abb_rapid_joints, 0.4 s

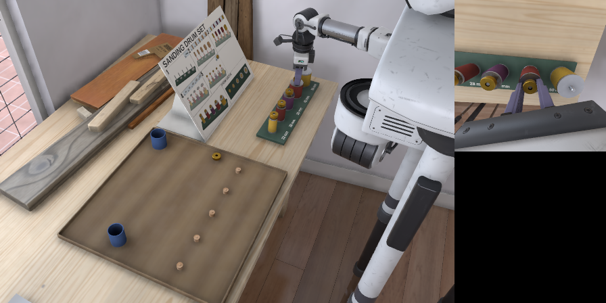R joints 99 92 -98 80 -87 82 -39, 544 -514 89, 0 0 -100, 33 -94 0, 27. Torso joints 622. Base. Camera 196 713 952, 32 -63 -70, -89 -46 1
MoveAbsJ [98.7,91.9,-98.4,79.6,-86.7,82.2,-38.7], vmax, fine, tool0;
g_MoveTo 26.7;
Set_torso [622.4];
Set_base [0.0,0.0,0.0];

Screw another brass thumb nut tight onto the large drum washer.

MoveAbsJ [98.5,91.4,-98.1,79.2,-87.1,82.5,18.5], vmax, fine, tool0;
g_MoveTo 16.7;
Set_torso [626.1];
